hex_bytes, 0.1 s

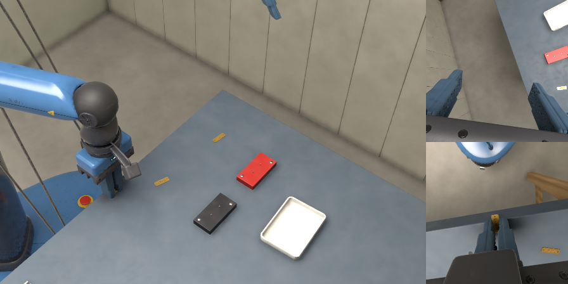R -190 919 693, 0 100 0, 62 0 78, 9. L 156 628 895, 44 86 -25, -87 34 -36, 94. Camera 931, 0 75 66, 100 0 0

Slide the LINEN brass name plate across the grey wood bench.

800801800800800800BDF8007FF800800800800000
